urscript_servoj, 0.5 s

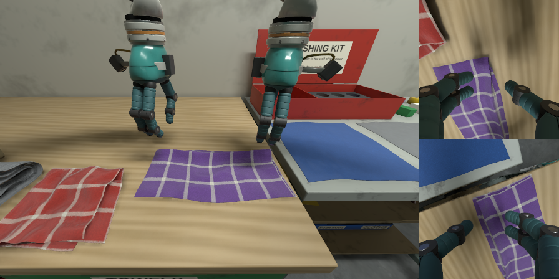R joints 91 48 -83 94 92 -79 -99, 472 -119 902, -3 0 -100, -96 28 3, 44, tips 0 -31 145, 12 30 147, -12 30 147. L joints 101 44 -97 88 -78 70 44, 493 104 906, -2 1 -100, 96 -29 -2, 44, tips 0 31 145, 12 -30 147, -12 -30 147. Torso joints 480. Base. Head 0 33. Camera 197 0 1055, 84 0 -54, 0 -100 0
servoj([1.5841, 0.8457, -1.4480, 1.6467, 1.6133, -1.3716, -1.7328]) # right
rq_move(166) # right
set_thumb([0.000, -0.031, 0.145]) # right
set_index([0.012, 0.030, 0.147]) # right
set_middle([-0.012, 0.030, 0.147]) # right
servoj([1.7711, 0.7719, -1.6948, 1.5322, -1.3647, 1.2258, 0.7720]) # left
rq_move(166) # left
set_thumb([0.000, 0.031, 0.145]) # left
set_index([0.012, -0.030, 0.147]) # left
set_middle([-0.012, -0.030, 0.147]) # left
set_torso([0.480])
set_base([0.000, 0.000, 0.0000])
set_head([-0.0005, 0.5757])

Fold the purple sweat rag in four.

servoj([1.5893, 0.8567, -1.4471, 1.6996, 1.5923, -1.3641, -1.6328]) # right
rq_move(164) # right
set_thumb([0.000, -0.032, 0.146]) # right
servoj([1.7801, 0.7769, -1.6927, 1.5609, -1.3860, 1.2190, 0.7510]) # left
rq_move(165) # left
